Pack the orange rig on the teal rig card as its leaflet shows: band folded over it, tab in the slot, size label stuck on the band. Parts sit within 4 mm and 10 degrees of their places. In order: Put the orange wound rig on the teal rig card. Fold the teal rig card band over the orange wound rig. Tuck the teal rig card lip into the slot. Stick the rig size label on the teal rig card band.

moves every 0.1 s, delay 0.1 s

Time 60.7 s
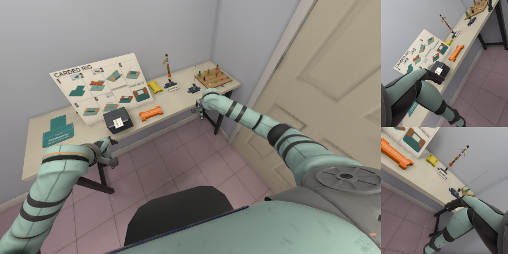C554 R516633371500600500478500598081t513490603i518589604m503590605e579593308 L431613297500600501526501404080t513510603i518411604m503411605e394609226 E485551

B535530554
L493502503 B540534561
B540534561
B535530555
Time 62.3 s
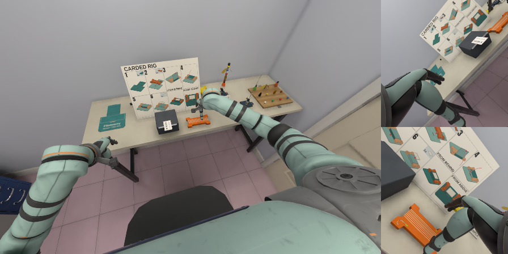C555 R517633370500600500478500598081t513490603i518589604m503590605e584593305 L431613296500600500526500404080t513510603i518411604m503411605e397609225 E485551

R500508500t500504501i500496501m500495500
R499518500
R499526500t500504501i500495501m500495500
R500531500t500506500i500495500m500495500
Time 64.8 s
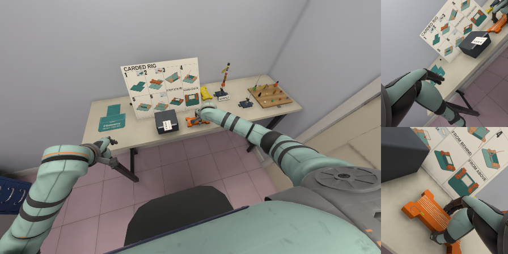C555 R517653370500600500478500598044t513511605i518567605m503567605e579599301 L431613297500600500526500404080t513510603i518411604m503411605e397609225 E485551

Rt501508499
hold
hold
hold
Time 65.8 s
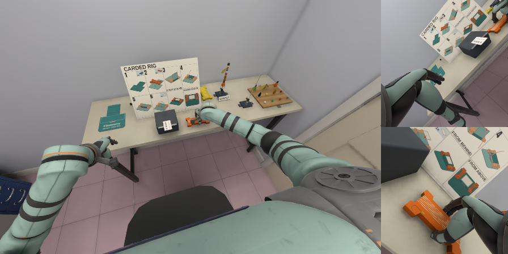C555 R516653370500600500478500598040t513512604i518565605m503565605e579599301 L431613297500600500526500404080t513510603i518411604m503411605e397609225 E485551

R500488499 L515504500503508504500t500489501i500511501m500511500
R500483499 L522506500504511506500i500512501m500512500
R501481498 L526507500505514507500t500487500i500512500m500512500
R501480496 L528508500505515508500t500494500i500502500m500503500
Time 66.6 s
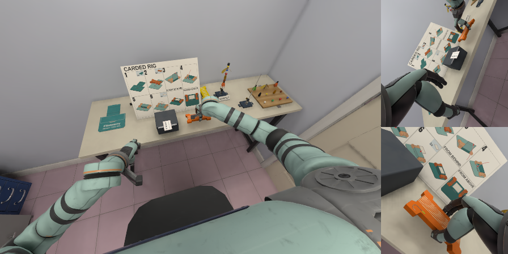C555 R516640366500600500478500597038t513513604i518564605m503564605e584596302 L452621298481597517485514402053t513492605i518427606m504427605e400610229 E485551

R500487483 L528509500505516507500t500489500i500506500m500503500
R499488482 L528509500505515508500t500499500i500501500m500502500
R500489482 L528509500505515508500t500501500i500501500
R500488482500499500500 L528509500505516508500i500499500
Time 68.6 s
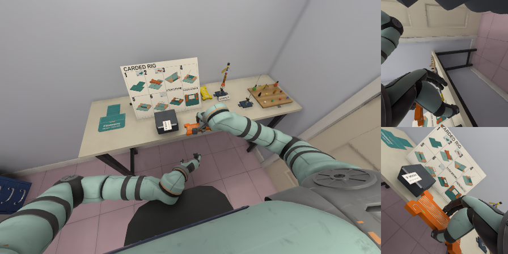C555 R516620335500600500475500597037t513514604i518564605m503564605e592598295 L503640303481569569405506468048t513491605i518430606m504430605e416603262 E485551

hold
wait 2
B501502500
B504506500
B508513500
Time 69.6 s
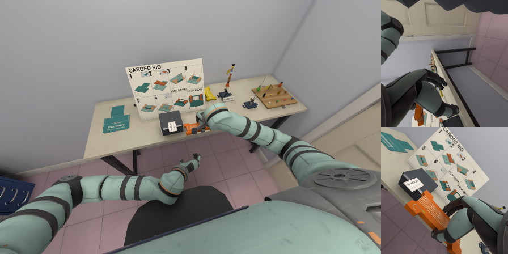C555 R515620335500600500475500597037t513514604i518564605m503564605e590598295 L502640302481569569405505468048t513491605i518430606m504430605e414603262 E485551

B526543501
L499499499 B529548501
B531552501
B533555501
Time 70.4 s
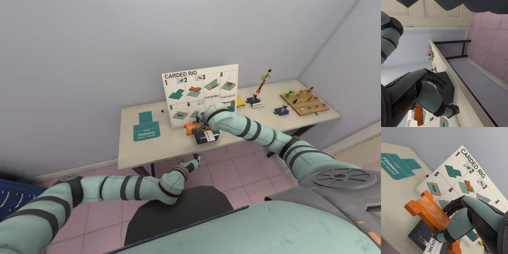C555 R516620335500600500475500597037t513514604i518564605m503564605e587598296 L503640302481569569405505468048t513491605i518430606m504430605e412603263 E485551

B535559501
B534558501
B533556501
B532552501
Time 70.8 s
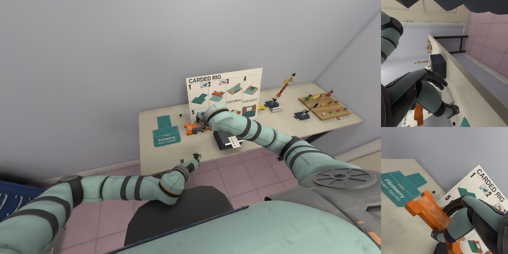C555 R516620335500600500475500597037t513514604i518564605m503564605e588598296 L503640302481569569405505468048t513491605i518430606m504430605e413603263 E485551

B530549501
B526545501
B523539501
L502498498 B520533501
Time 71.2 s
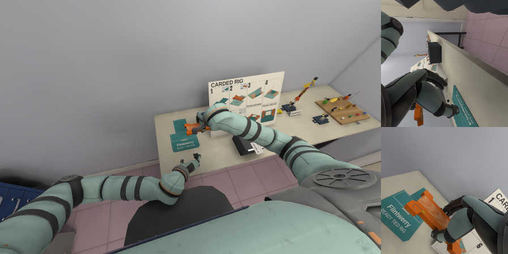C555 R516620334500600500475500597037t513514604i518564605m503564605e590598295 L503640302481569569405506468048t513491605i518430606m504430605e414603262 E485551

B517528501
B513522500
B509515500
B505508500
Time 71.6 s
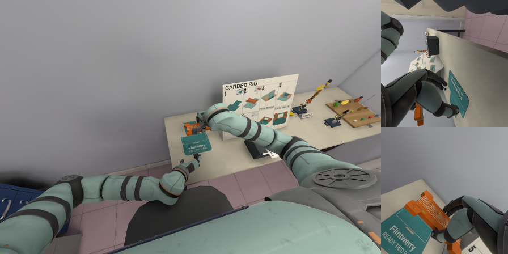C555 R516620334500600500475500597037t513514604i518564605m503564605e593598295 L503640302481569569405506468048t513491605i518430606m504430605e417603262 E485551

hold
hold
hold
hold
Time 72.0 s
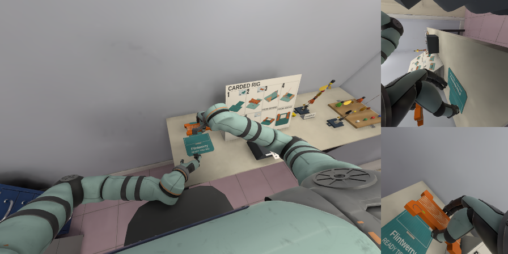C555 R516620335500600500475500597037t513514604i518564605m503564605e591598295 L503640302481569569405505468048t513491605i518430606m504430605e415603262 E485551

Rt500508499i499495500m500496499
hold
hold
hold
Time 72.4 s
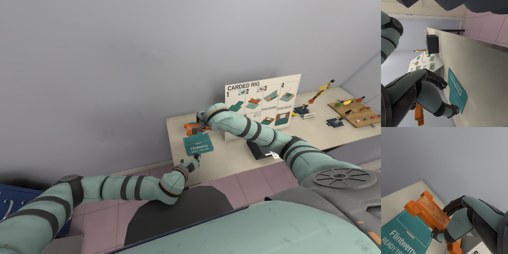C555 R516620335500600500475500597037t513514604i517563605m503563605e592598295 L503640302481569569405505468048t513491605i518430606m504430605e416603262 E485551

hold
R499509500 L506504504
R498520502 L512509510
R497530504 L516513514500501500500
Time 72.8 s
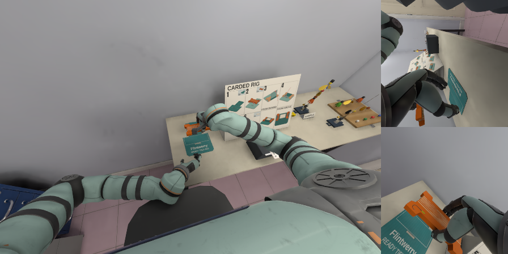C555 R516623335500600500475500597036t513514604i517563605m503563605e591599294 L505642304481569569405505468048t513491605i518430606m504430605e419604263 E485551

R497535505 L518514515
R497535504 L515511513
R497532503 L511507509
R498525503501501500500 L505503504
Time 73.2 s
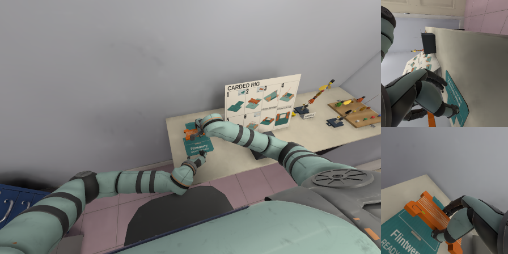C555 R514639337500600500475500597036t513514604i517563605m503563605e590603290 L511648310481569569405505469048t513491605i518430606m504430605e426604266 E485551

R498517501t499507500i500496500 L501500500
R498508500
Rm501497500
Rt500505499i500497499m501498500
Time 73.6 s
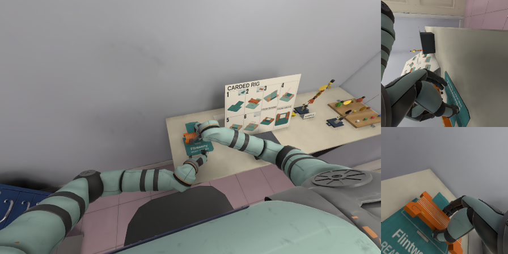C555 R514646339500600500476500597036t512514605i517563606m503563605e590604289 L513648311481569570405505469048t513491605i518430606m504430605e426604266 E485551

Rt501504499i500498499
R500500499499500501500t501502500i500499500m500499500 L499499500
R500508499496500502500e501497503 L497503506
R499516500494500502500t500505500i500498500m499498500 L495508513
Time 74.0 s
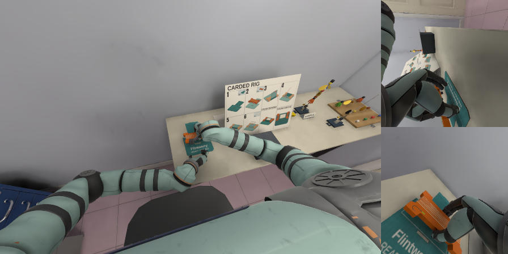C555 R514646339499600499476501597038t513513605i517563605m504564605e590604289 L512649312481569569405505469048t513491605i518430606m504430605e426604267 E485551

R499515500t500507499i500497499 L496511513500501500500e501494507
R499509500499500501500i500496499m500497499 L497513508e502496505
R500503499t500506499 L498510503
R500500498 L497509501
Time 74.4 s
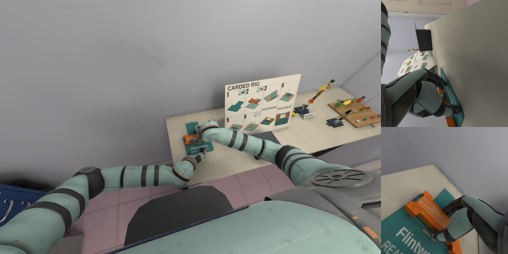C554 R514652339497600494476505597037t513513605i517563605m503564605e590604289 L511653316482569570405506470048t511491604i516431605m504430605e427603268 E485551

Rt500507499m500496500 Li502500500
Rt500509499i500495500 Lt505501500i504500500
R500500501499500500500 L498507503i505500500
R500500501 Lt507501501
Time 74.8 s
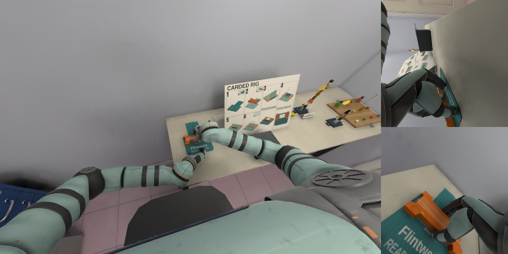C554 R514652339497600494476505597037t513513605i517563605m503563605e589604290 L511654317483569570405506470048t509491604i514430605m503430605e427603269 E485551

Rt500507499i500496499 Li506500501
Rt500505500i500498500m500498500 Lt508501501
Rt500502500i500499500m500499500 Lt509501500i506501501
Rt500499500i500501500m500501500 Lt509501500i507500501
Rt500499500i500502500m500502500 Lt510501500
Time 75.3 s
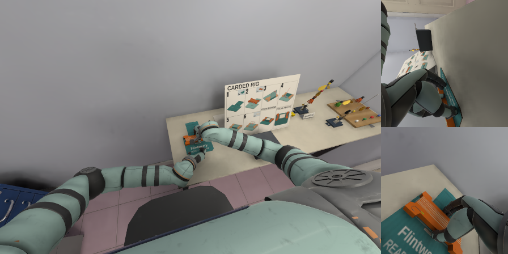C554 R514652339497600494476505597038t512513605i518563606m503563605e589604290 L511653317483569571405507470048t510491604i515430605m503430605e427603269 E485551

Rt500498500i500503500m500503500 Li506500501
Rt500498500i500503500m500504500 Lt510501501i506500501
Rt500495500i500508500m500508501 Lt511501501i506500501
Rt500490499i500515499m500515500 Li507500501
Rt500490500i500517499m500517500 Lt511501500
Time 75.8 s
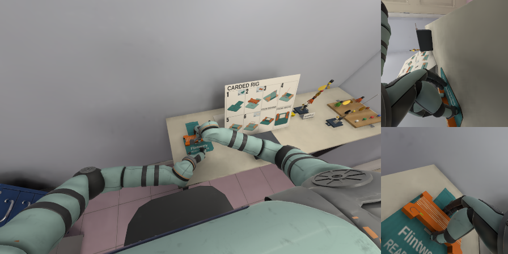C554 R514652339497600494476505597046t512508605i518568606m503566605e589604290 L511653317483569571405507470048t511491605i516430605m503430605e427603269 E485551

Rt500494500i500511499m500517499 Lt512501500i507500501
Ri500502500 Li507500501
Ri500497501 Li507500501
Lt512501500
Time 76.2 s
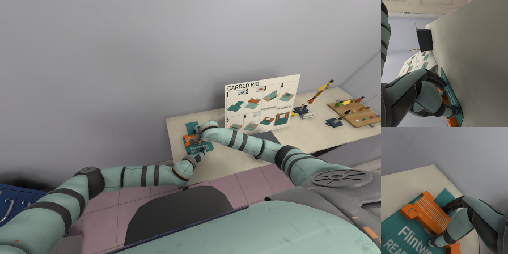C554 R514652339497600494476505597068t512501605i518580605m503582604e590604290 L511653318483568571405507471048t511491604i517431606m503430605e427603269 E485551

Ri500498500m501502501 Li507500500
R500498501m501500502
R500489502m501499502
R499479505m500497501
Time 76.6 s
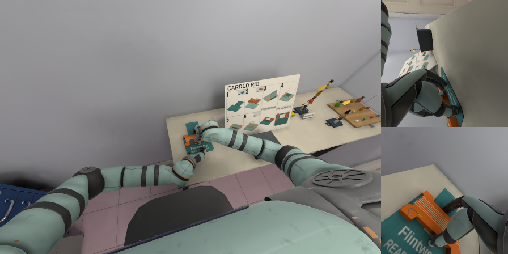C554 R514652339497600494476505597067t512501605i518577605m504584605e590604291 L511653318483568571405507470048t512491604i518431605m503430605e427603269 E485551

R498478509m499495500 Lt512500500i507499501
R497483511m499495500
R498491508
Rm500498500 Lt513500500
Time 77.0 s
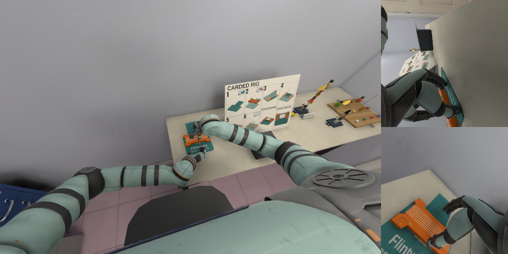C554 R513644343497600494476506597065t512501605i518578605m503578606e589602294 L511653318483568571405507470048t512491604i518431606m503430605e427603269 E485551

Li507499500
hold
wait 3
R500500502
hold
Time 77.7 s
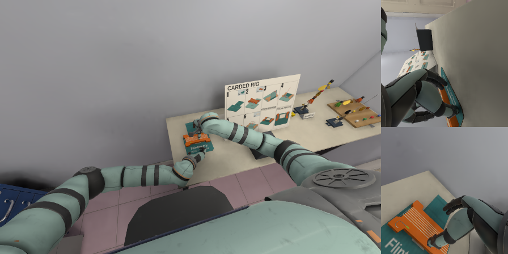C554 R513644343497600494476506597064t512501605i518578605m503577606e589602294 L511653318483568571405507470048t512491605i518430605m503430605e427603269 E485551

hold
R501499500 Lt513500499
Li507499501
R499500506499500499500t500505500i500494500m500495500
R496501516497500498500t500510500i500488500m500489500
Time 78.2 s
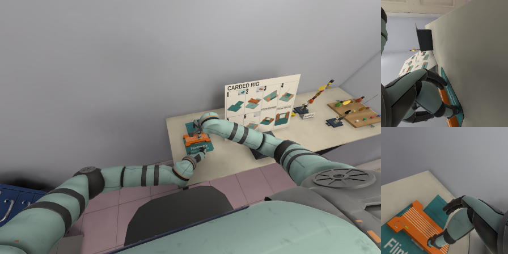C554 R513644344498600493476506597063t512501605i518577605m503577606e588602295 L511653318483568571405507470048t513491604i518430605m503430605e427603269 E485551

R493501527495500498500t500511500i500487500m500488500 Lt513500500
R490502535493500497500t500510500i500495500m500493500
R489504538492500496500t500503500i500495500m500495500
R490506538492499496500t500503500
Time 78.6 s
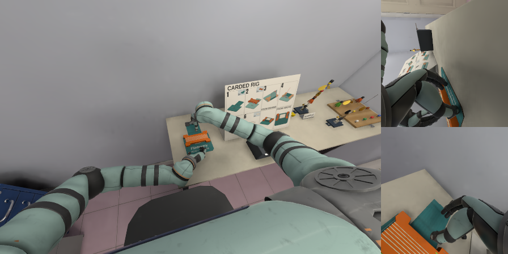C554 R509646358503598483476518596041t512512605i518566605m503566606e577598304 L511653318483568571405507471048t513492604i518431606m503430605e427603269 E485551

R492509531494499497500t500503500 Li506498500
R495515519497500499500t501506499i500496500m500497499
R498515508t500501500i501500500m500499500
R500511503t500501500i500501500 Lt513500500
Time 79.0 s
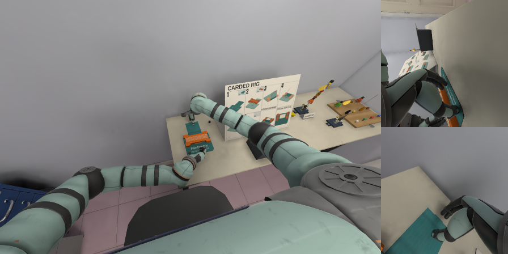C554 R507651366506597476476525594033t513516604i518562605m503563605e567595308 L512653317483568571405507470048t513491604i518430605m503430605e427603269 E485551

R501506501t500499500m500501500
R501503500500500500500
hold
Ri500503501
Ri500504501m500502501
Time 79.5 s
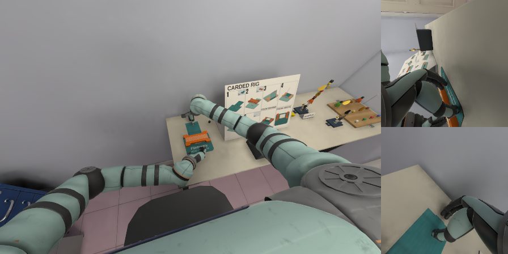C554 R506652367505597477476523594034t513515604i517561605m503562605e567595309 L511653318483568571405507470048t513491604i518430605m503430605e427603269 E485551

hold
Ri500505501m500503501
R502502497 Lt513500501
R502502493i501506501
R503502492 Li505499501
R503502492 Lt512501500
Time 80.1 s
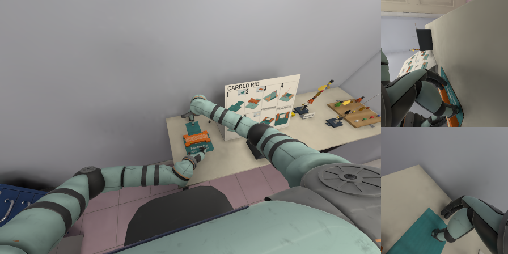C554 R507652366505597478476523594038t513515604i517566606m503565606e569596308 L511653318482568571405506470048t513491605i518430605m503430605e427603269 E485551

R502503493m500499499
R502503495i500497500 Lt504499500i501502500m500501500
R502503497i500496500m500498500 Lt501495500i500505500m500503500
Ri500495499 Lt501492499i500506499
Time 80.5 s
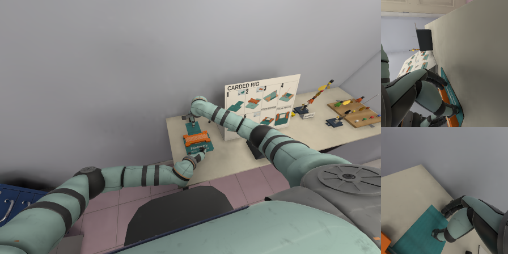C554 R507652363505597478476523594039t513515604i518568606m503566605e570597307 L511653317482569571405506470048t511491605i516430605m503431605e427603269 E485551

Ri500495499m500496499 Lt503494500i502505500
R501503498 Lt504495500i503504500m500500499
Rm500495499 Lt504498500i503503501m500499500
R501502498m500494500 Lt504500500i503502501
R501500499 Li503501500m500499500
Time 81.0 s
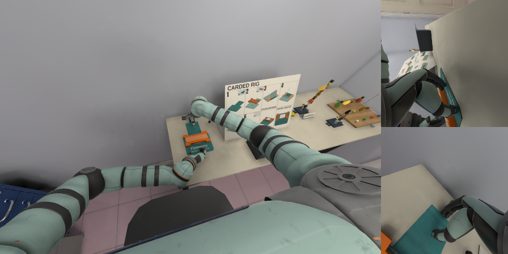C554 R507652363505597477476523594037t513515604i518564605m503566605e570597307 L512653317483569570405507471045t509488604i514431605m503432605e427603269 E485551

R501498500i499499501m500493500 Lt504501500m500499500
R501495499
R501491498m501492499 Li503501501
R502488497 Lt504501501
